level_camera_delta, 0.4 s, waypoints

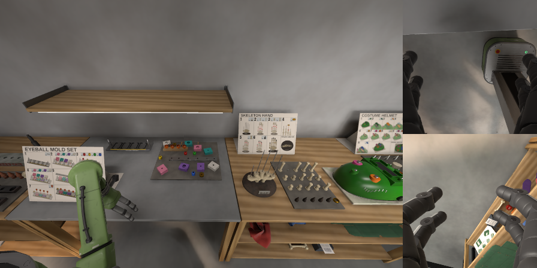R 505 665 -110, 0 100 0, -44 0 90, 67, tips 18 -42 147, 18 41 147, -18 41 147, -18 -41 147. L -353 607 278, 0 100 0, 100 0 -7, 126, tips 18 74 147, 18 -74 147, -18 -74 147, -18 74 147. Base. Camera 744, 0 59 81, 100 0 0

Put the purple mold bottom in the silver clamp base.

R501501498500500500501t500500500i500500500m500500500r500500500 L501498497500500500500 B516511520
